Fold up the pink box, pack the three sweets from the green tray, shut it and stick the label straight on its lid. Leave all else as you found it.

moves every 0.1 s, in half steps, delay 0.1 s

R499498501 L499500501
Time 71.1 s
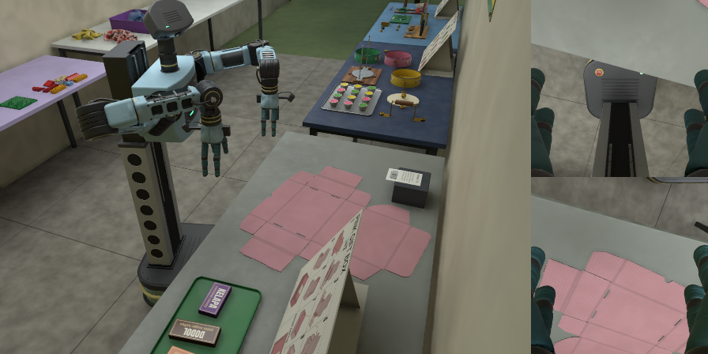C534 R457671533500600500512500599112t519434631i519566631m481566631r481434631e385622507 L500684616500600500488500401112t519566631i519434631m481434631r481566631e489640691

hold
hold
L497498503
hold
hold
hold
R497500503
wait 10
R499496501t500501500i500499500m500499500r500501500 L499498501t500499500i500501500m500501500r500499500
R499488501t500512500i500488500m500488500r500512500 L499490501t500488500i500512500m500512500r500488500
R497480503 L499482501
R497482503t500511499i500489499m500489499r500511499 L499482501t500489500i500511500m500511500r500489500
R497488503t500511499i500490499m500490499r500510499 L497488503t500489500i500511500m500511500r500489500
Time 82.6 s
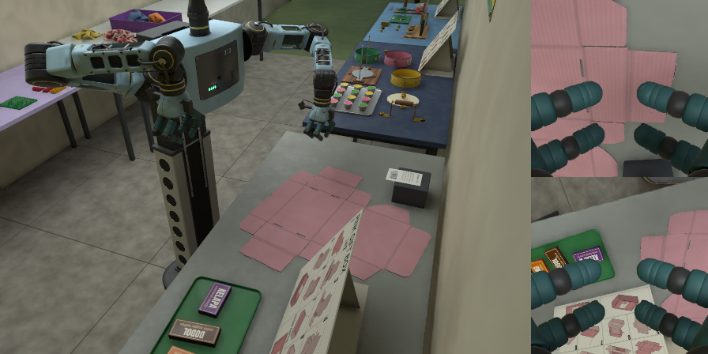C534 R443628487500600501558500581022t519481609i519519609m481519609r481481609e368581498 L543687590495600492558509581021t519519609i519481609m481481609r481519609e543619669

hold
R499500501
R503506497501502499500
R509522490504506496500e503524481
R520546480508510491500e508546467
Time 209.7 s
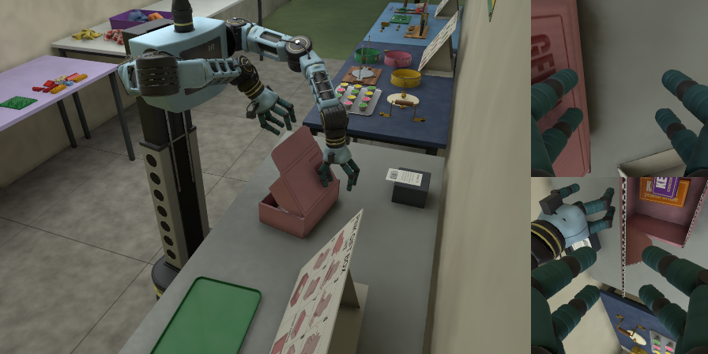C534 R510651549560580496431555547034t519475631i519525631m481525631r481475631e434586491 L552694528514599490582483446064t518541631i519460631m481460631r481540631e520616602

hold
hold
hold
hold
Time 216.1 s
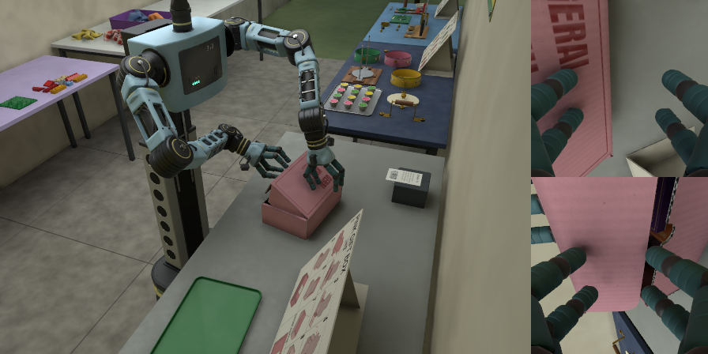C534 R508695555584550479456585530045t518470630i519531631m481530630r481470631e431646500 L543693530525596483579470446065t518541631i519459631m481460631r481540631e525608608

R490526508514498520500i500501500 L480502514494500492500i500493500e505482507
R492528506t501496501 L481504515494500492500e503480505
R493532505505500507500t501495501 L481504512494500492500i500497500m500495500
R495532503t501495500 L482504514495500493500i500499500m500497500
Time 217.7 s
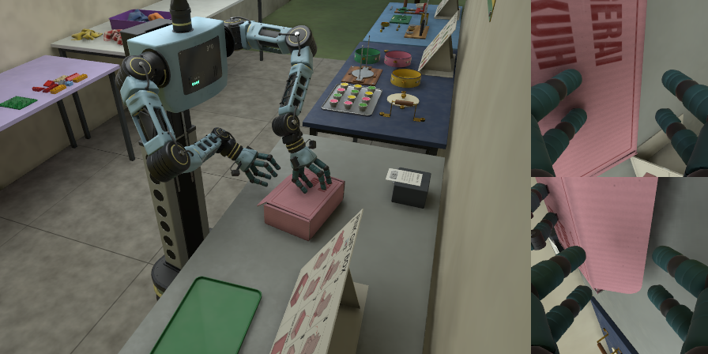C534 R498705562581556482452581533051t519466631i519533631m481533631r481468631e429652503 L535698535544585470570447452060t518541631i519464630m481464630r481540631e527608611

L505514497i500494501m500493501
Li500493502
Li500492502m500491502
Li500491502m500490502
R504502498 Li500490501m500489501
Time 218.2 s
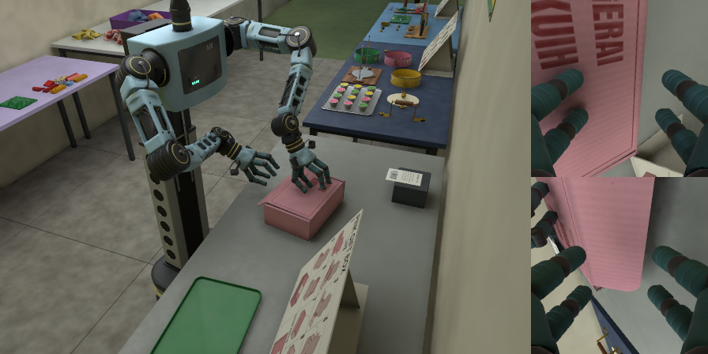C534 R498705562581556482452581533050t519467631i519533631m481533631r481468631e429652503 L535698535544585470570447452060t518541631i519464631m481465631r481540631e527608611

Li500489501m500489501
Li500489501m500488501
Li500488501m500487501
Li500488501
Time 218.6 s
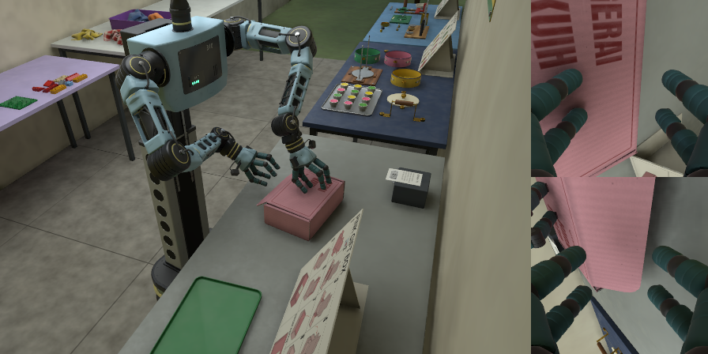C534 R498706562581556482452581533050t519467631i519533631m481533631r481468631e429652503 L535698535544585470570447452061t518541631i519463631m481463631r481540631e527607611

Li500487501m500486500
Li500487500
R499498501499500499500 L504516498t500505500i500481499m500480499r500505500
R482482511494498489500 L505510497499496499500t500517500i500467496m500466496r500517500
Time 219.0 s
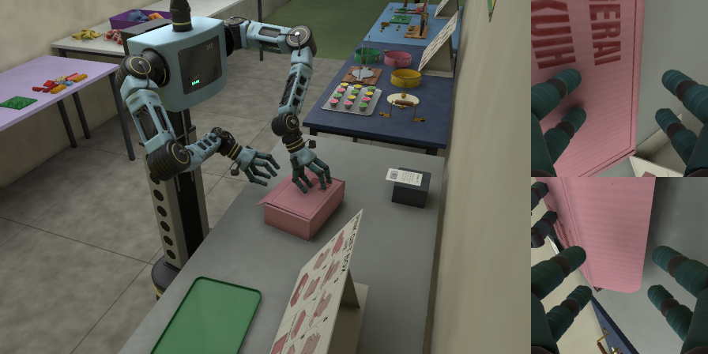C534 R498706562581556482452581533050t519467631i519533631m481533631r481468631e429652503 L536697534544585470570447452063t518542631i519462631m481462631r481541631e527607611

R466464523485498478500 L508502497t500524500i500459494m500457493r500521501
R460448526480498469500 L511500497500496500500i500459492m500457491r500519500
R467442522477500463500 L511502499i500459487m500458486r500513499
R486440509475500462500 L514498502501498501500i500464485m500462483
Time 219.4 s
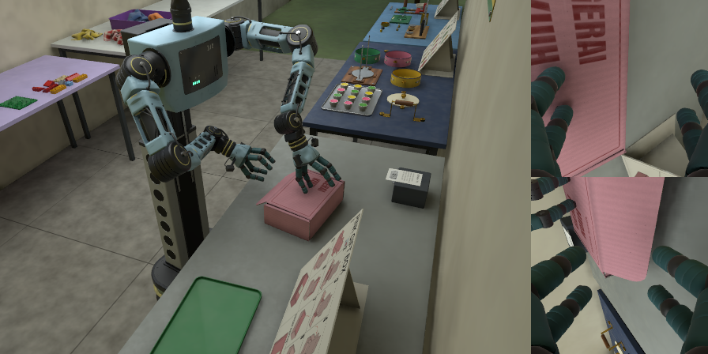C534 R493699565588543478463589525050t519467631i519533631m481533631r481468631e429654506 L537694533543585471571448453111t518565631i519438633m481439634r481563632e528606612

R507440498475500462500 L525494499500498500500t500501500i500474486m500470483
R521440489475500462500e510500504 L531482495500500500500
R525440487475500462500e501502501 L535468491500500500500i500494495m500492493
R523440489474498460500 L536458490i500508504m500509505
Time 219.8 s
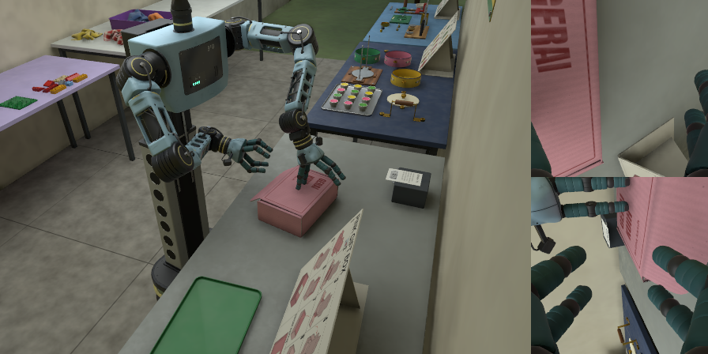C534 R496689564594521474481597512050t519467631i519533631m481533631r481468631e430655507 L542693532542586472572450453112t518566631i519413620m481412619r481567631e528605613

R522442487475500462500e496500499 L538458488501500501500i500517509m500519511
R516458491483500471500e496500499 L542464484501500501500i500518509m500519510
R510476495491500484500 L546470482502500504500m500513507
L550476480502500504500i500507503m500507503
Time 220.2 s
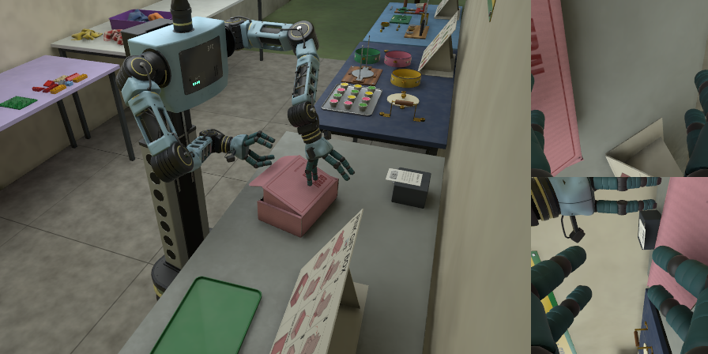C534 R499681562596503474498600502050t519467631i519533631m481533631r481468631e430655507 L548687530541587473573451452112t518566631i519431629m481430629r481567631e528604613

L553480477502500504500
L559496470m500502501
L565516464
L560536463
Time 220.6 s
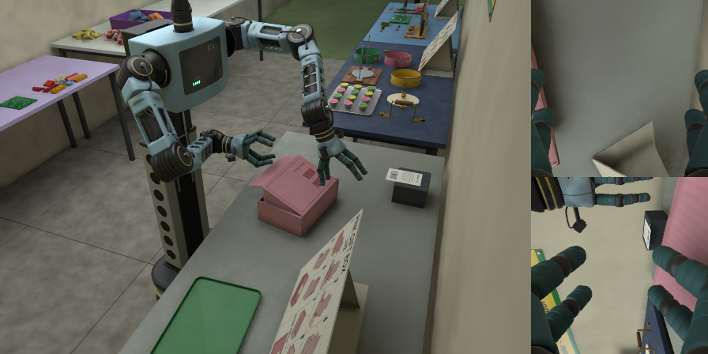C534 R499681562596502474499600501050t519467631i519533631m481533631r481468631e429655507 L558685525539589475574454451112t518566631i519434631m481434631r481567631e526607610

L549548469
L531548480
L518542492
L507528498
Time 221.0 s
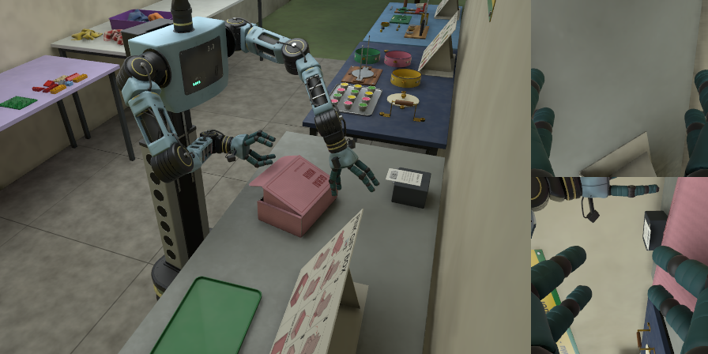C534 R499681562596502474498600501050t519467631i519533631m481533631r481468631e429655507 L564693521539589475574454451112t518566631i519434631m481434631r481567631e521617604

R499500501
hold
hold
hold
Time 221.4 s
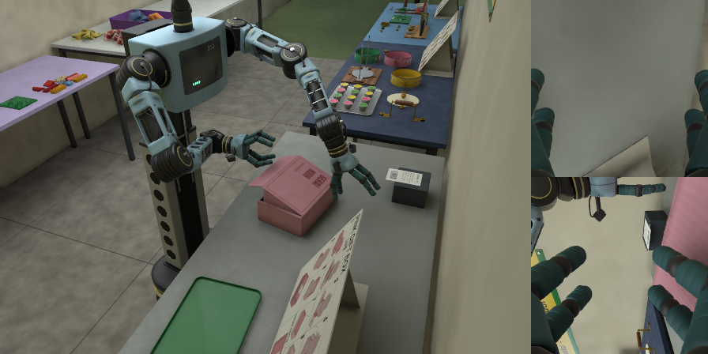C534 R499681562596502474499600501050t519467631i519533631m481533631r481468631e429655507 L565695521539588474574453452112t518566631i519434631m481434631r481567631e520618603

hold
hold
hold
R497498503
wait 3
R477508517497500497500t500505500i500495500m500495500r500505500e478522513 L482516511
R456518531494500492500e456542525 L469532520500502500500
R443534540491502486500t500505500i500495500e444556541 L459538525e514496515
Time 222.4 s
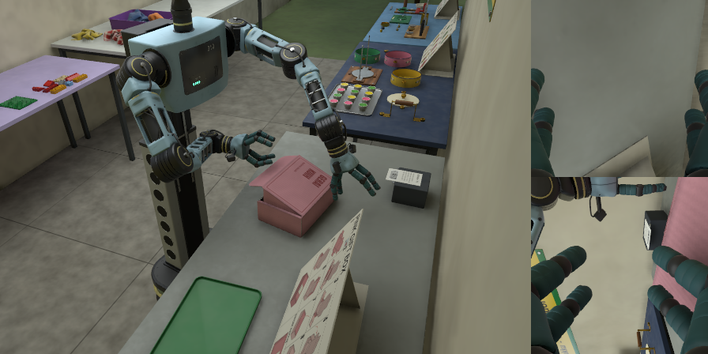C534 R497681563596501474499600500046t519469631i519531631m481531631r481470631e427658508 L564696521539588474574453452112t518566631i519434631m481434631r481567631e521618604

R446550540489502482500t500505500i500495500m500495500r500504500e445556550 L459530525
R462566533488502481500t500503500m500497500e455550556 L466520523
R479578524486500480500t500508498i500489498m500489498r500512498 L476512518
R498582511488500484500t500503500i500497500m500497500r500503500 L484506512
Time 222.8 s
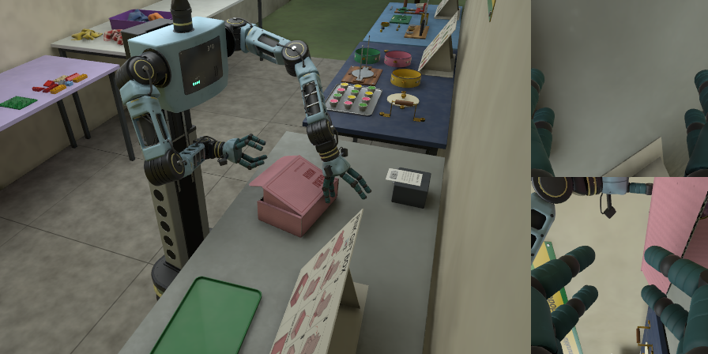C534 R490689569596490473508599494035t519474631i519526631m481526631r481474631e420666517 L558701525539588474573453451112t518566631i519434631m481434631r481567631e523617606

R511578499491500486500t500499500i500501500m500501500r500499500
R514556496m500504501r500496501 Li500499500
hold
hold
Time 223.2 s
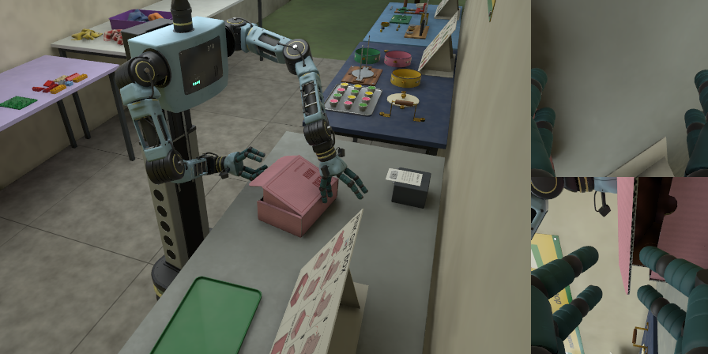C534 R491700569595481473516598489033t519475631i519524631m481524631r481476631e420669523 L557701526539588474573453451112t518566631i519436632m481435632r481567631e524616607

R500502500 Li500497499m500498499
hold
Li500497499
Li500496499
Rt500502500i500499500m500498500r500502500 Lm500498499
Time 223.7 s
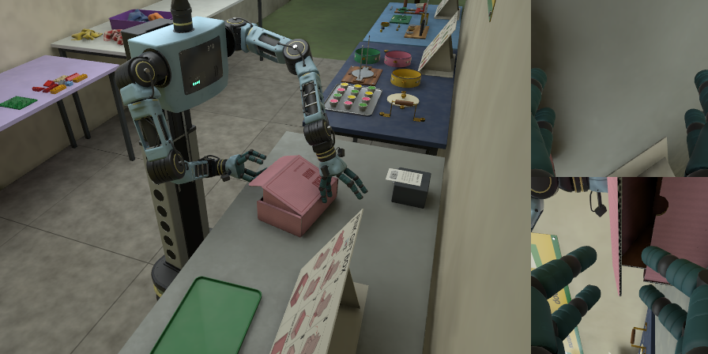C534 R492701569595482473516598489034t519475631i519525631m481525631r481475631e420669523 L557701526539588474574453451112t518566631i519435632m481435631r481567631e524616607

R510498498t500505500i500496500m500495500r500505500
R528496496
R545496492t500505500i500496500m500495500r500505500
R552494490499502499500t500505500i500496500m500495500r500505500 Li500498499
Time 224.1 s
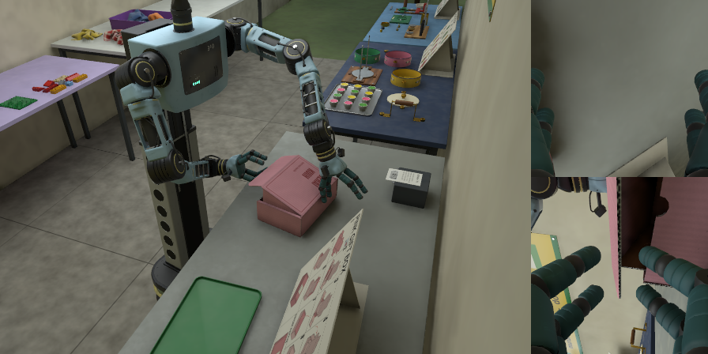C534 R494701569595482473516598489026t519479631i519522631m481521631r481480631e421669523 L557701526539588474574453451112t518566631i519433631m481434631r481567631e524616607

R542494492t500505500m500495500r500505500
Rt500505500i500496500m500495500r500505500
Rt500505500m500495500r500505500 Li500499499
Rt500505500i500496500m500495500r500505500
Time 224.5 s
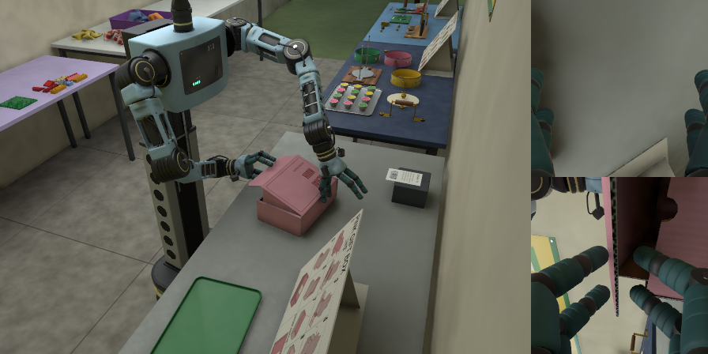C534 R500700567594481472516598489016t519486631i519518631m481515631r481485631e423668524 L557701526539588474574453451112t518566631i519433631m481434631r481567631e524616607

Rt500505500m500495500r500505500 Lm500499500
Rt500505500i500496500m500495500r500505500
R503486500501500501500t500505500i500496501m500495500r500505500 Li500498499
R505468497503500503500t500499500m500501500r500505500
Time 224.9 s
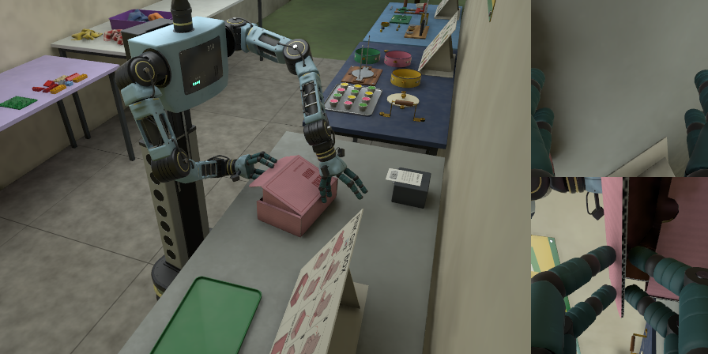C534 R500700567594481472516598489007t519491631i519514631m481510631r481491631e423668524 L557701526539588474574453451112t518566631i519434631m481434631r481567631e524616607

R511450494i500496500m500500499r500504500
R516440491i500495500r500501500e511480464
R520438486497500497500i500495500m500499500e517478467
R527436482494500492500i500495500m500499500r500499500
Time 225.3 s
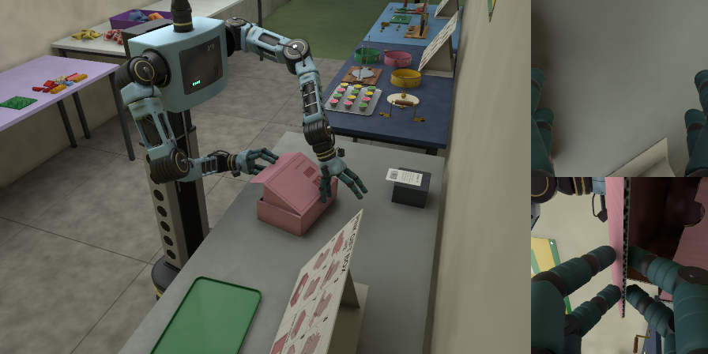C534 R502693566595483472514598490003t519490631i519509631m481511631r481494631e424666519 L557701526539588474574453451112t518566631i519434631m481434631r481567631e524616607

R534440477488500484500t500506498i500492496m500493497r500509496
R541446472486500477500t500514493i500481489m500481490r500521488
R546466469481500470500t500520489i500472480m500472482r500531479 L496500502m500500499
R551490468478500467500i500470479m500472482r500532478
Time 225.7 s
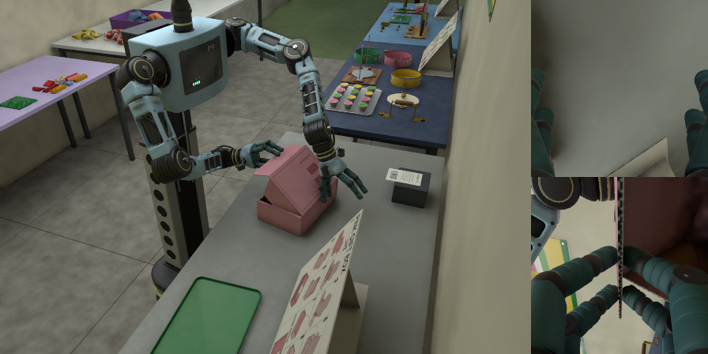C534 R508684562593474474523596485000t519493630i519507631m481507629r481494631e428663516 L557701526539588474574453451112t518566631i519434631m481434631r481567631e524616607

R546514469477500469500m500473483 L495500503
R541530472480500474500i500471480 Lm500499500
R529530480488500484500
R518522489i500472481m500472482r500530480 Li500496498
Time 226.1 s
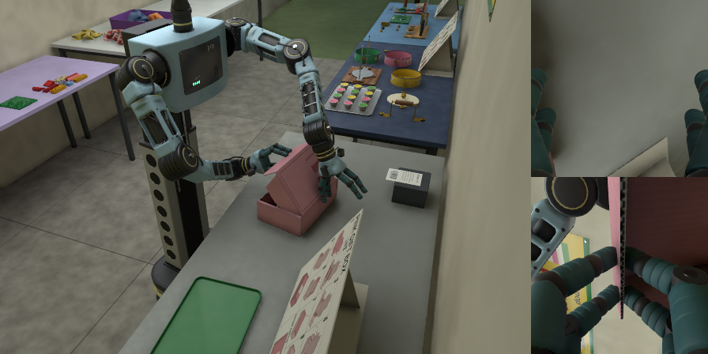C534 R514685558587456478538588473000t519493630i519506630m481508630r481495630e432663521 L556701526539588474573453451112t518566631i519436632m481436631r481567631e524616607

R508512494 Li500495498m500497499
Rm500470480
Li500494498m500496499
Li500494497
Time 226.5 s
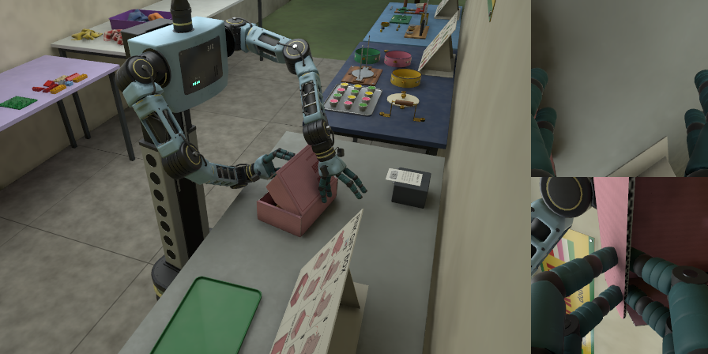C534 R516686557586453479541587471000t519493629i519506630m481509631r481496630e433663522 L556701526539588474573453451112t518566631i519436632m481436632r481567631e524616607

R500504500504500504500t500512494i500481489m500479488r500519489 Li500494497
R500504500509498511500t500503499i500495498m500495498r500505498 Li500493497m500496498
R500504500514498520500t500499500i500501500m500501500r500498500
R500506500520498529500t500497500i500503500m500503500r500496500
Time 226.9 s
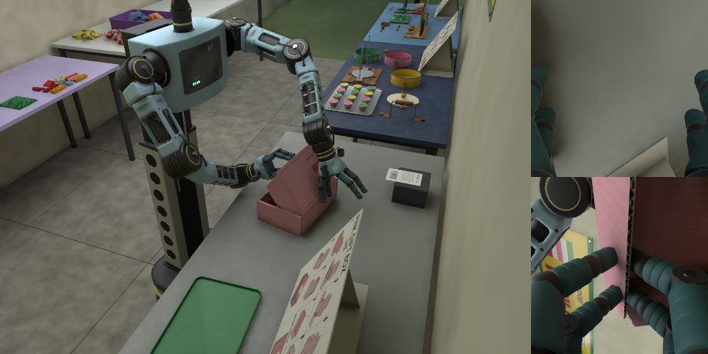C534 R516687556587455478539588473000t519491630i519507631m481511631r481495630e432663521 L557701526539588474573453451112t518566631i519435631m481435632r481567631e524616607

R499506501525498535500t500494500i500508499m500505499r500491500 Li500493497m500496498
R497508503526498540500t500480501i500522500m500518499r500475500e484488464
R496508502528498541500t500474500i500523500m500521499r500475500e484486464
R495508503529500542500t500475499m500515500r500482500 Li500493497
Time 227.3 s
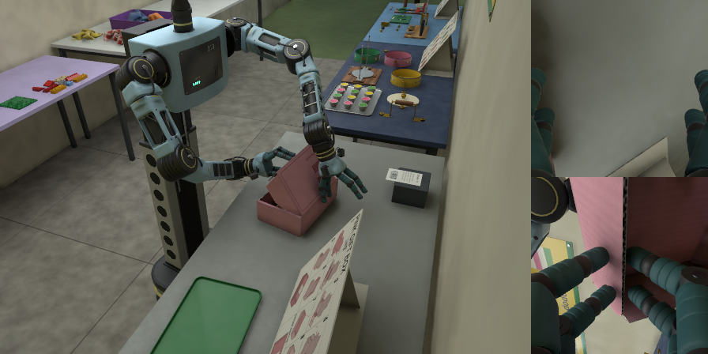C534 R516688556593475474522596485028t519476631i519520631m481522631r481480631e429662515 L557701526539588474573453451112t518566631i519434631m481434631r481567631e524616607

R495508506529500542500t500483498i500509500
R492508506529500542500t500491499r500497500
R490508508528498544500t500504501
R489508509528498544500t500507502 L495500503
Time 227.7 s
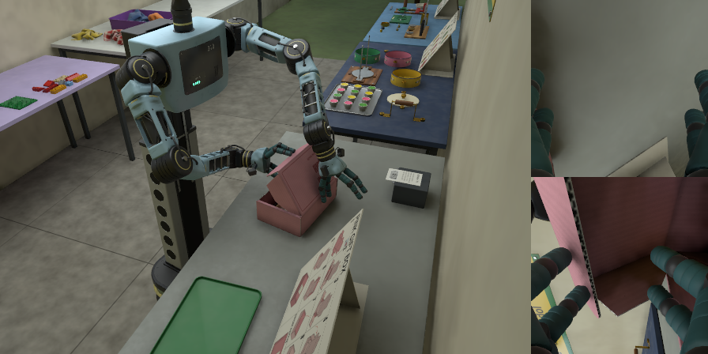C534 R515690557596501472500600500062t519455629i519533631m481533631r481465631e426660511 L557701526539588474573453451112t518566631i519434631m481433631r481567631e524616607

R488510511528498544500t500504502i500498500m500498500r500503500 Li500494498
R486512512528500544500t500508501i500490499m500491499r500509499
R484512512531500544500t500508500m500490499r500509499 Lm500497499
R482514514531500544500t500510500i500492499m500491499r500508499e501488484 L496500504500500500500
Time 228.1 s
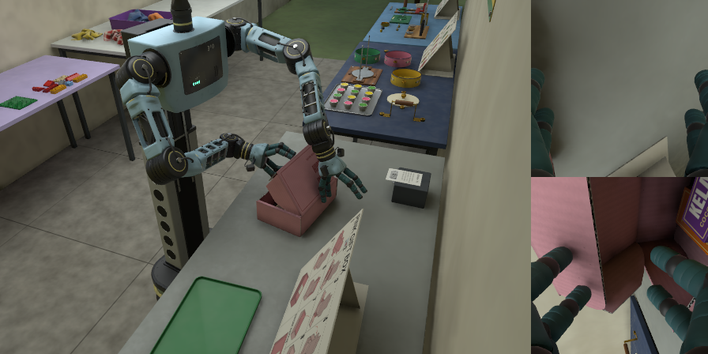C534 R514692558593526474477596515054t518457631i519528631m481528631r481470631e424659509 L556701526539588474573453451112t518566631i519433631m481434631r481567631e524616607

R481514515531498544500t500511500i500494499m500494499r500508499
R481516515528498541500t500507500i500509501m500509501r500493501
R481518515523498537500t500505500 Li500494497
R482522514519498530500
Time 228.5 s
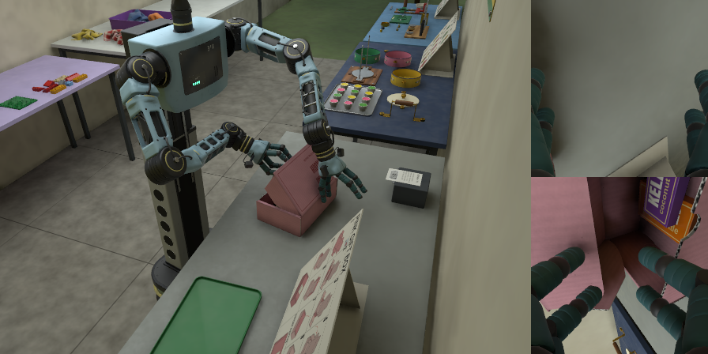C534 R511695560584550480457585529043t518467631i519526631m481527631r481473630e424658507 L556701526539588474573453451112t518566631i519434631m481434631r481567631e524616607

R485522511514498523500
R489516509
Rt501499501 Li500495497
hold
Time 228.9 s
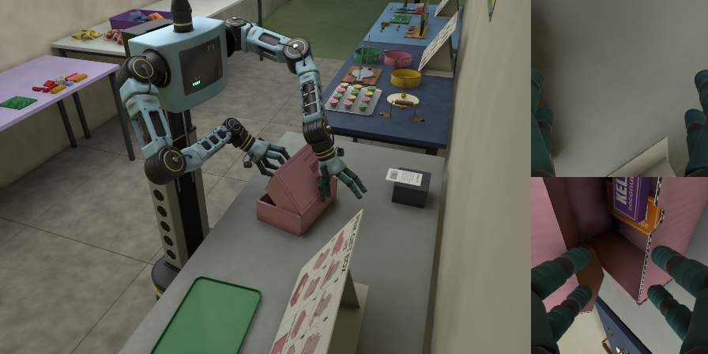C534 R508699561578560484447577535047t518470631i519533631m481533631r481468631e424658506 L556701526539588474573453451112t518566631i519433631m481433631r481567631e524616607

R499500501501500501500t501498501 Lm500498499
Rt500498500 Li500496498m500499499
R499500501 L496500502m500501500
Li500499500m500502501
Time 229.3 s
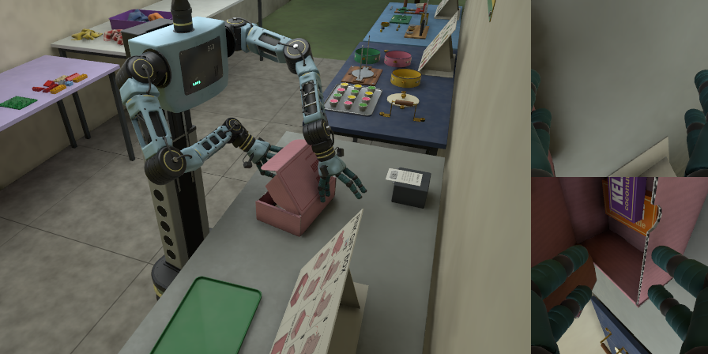C534 R508699562578561485447577536049t519467632i519533631m481533631r481467631e424657506 L556701526539588474573453451112t518566631i519431629m481432630r481567631e524616607

Lm500502501
Li500499500
R485500508499502501500 L499500501500500500500i500499500
R449504524500502506500 L500502503502500504500i500501500
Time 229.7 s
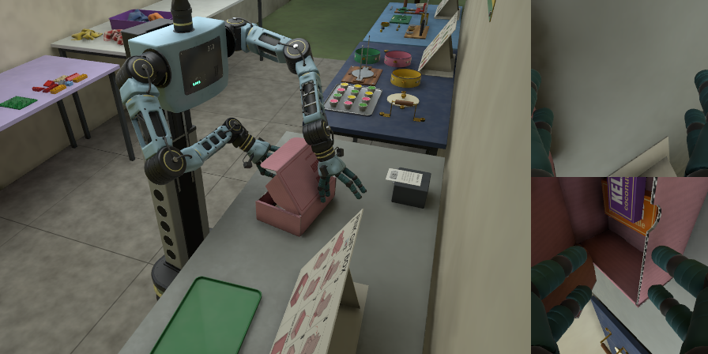C534 R508699562578561485446577536049t519467631i519533631m481533631r481467631e424658506 L556701526539588474573453451112t518566631i519432630m481433631r481567631e524616607

R418496537501506511500 L500504503505500507500
R407470540500508518500 L502504504506498511500i500501500
R420434533498510523500 L500504503506498511500i500501500
R447400517499510526500 L503504503508498512500
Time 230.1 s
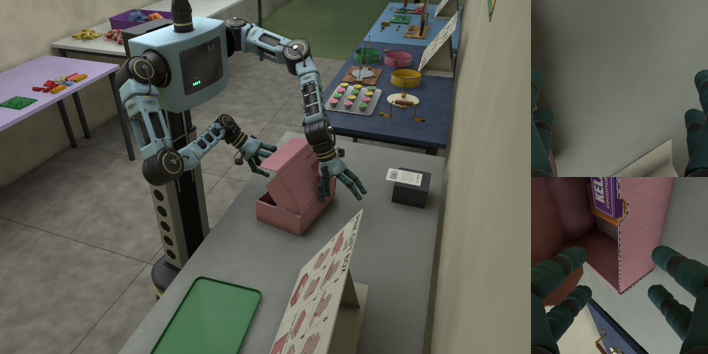C534 R497697566573566483443573537050t519467631i519533631m481533631r481467631e422660509 L556702526535591477575458450112t518566631i519433630m481434631r481567631e523618606

R475380504499512526500 L503506503508498512500i500501501
R494368492499512528500 L503506503508498512500
R512370481499512528500 L500506503508498510500
R531382469497512530500e605430500 L500502503503500505500
